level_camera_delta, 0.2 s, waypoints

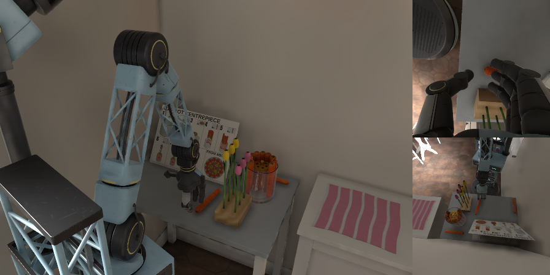R -42 995 1143, 8 100 5, 30 -7 95, 39, tips 0 -29 176, 30 28 178, 0 33 181, -30 28 178. Base. Camera 1806, 1 51 86, 100 -2 0

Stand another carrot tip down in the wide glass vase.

R506488513500501501499t500500500i500500500m500500500r500500500
